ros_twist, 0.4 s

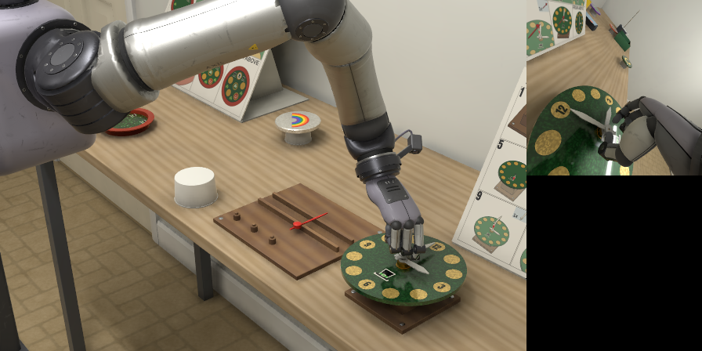R 425 -359 78, -1 -4 -100, -28 -96 5, 10, tips 14 23 90, 14 55 92, 6 36 62, -8 34 55. Base. Camera -325 -1058 747, 52 72 -47, 80 -60 -4

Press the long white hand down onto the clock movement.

twist: {linear: {x: -0.001, y: 0.000, z: 0.000}, angular: {x: 0.00, y: 0.00, z: 0.00}}
gripper: {position: 0.002}
thumb: {thumb_x: 0.002, thumb_y: 0.011, thumb_z: 0.002}
index: {index_x: 0.001, index_y: -0.012, index_z: 0.000}
middle: {middle_x: 0.000, middle_y: 0.000, middle_z: 0.000}
ring: {ring_x: 0.000, ring_y: 0.000, ring_z: 0.000}
cmd_vel: {linear: {x: 0.000, y: 0.000}, angular: {z: 0.000}}
